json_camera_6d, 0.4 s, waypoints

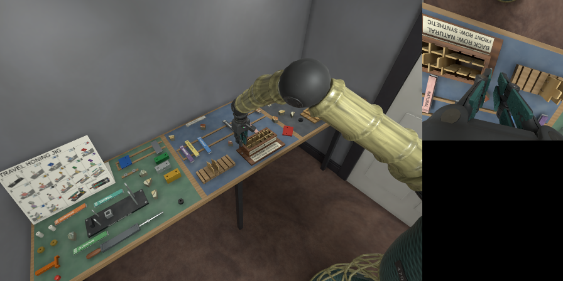R 163 1 1154, 11 70 71, -84 44 -30, 16. Base. Camera 954, -11 -70 -71
{"arm": {"position": [0.163, 0.001, 1.154], "rotation": [0.525, 0.564, -0.638, -0.844, 0.444, -0.301], "gripper": 0.016}, "base": [0.000, 0.000, 0.000]}

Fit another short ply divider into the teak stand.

{"arm": {"position": [0.024, 0.078, 1.107], "rotation": [0.525, 0.564, -0.637, -0.844, 0.442, -0.304], "gripper": 0.016}, "base": [0.000, 0.000, 0.000]}
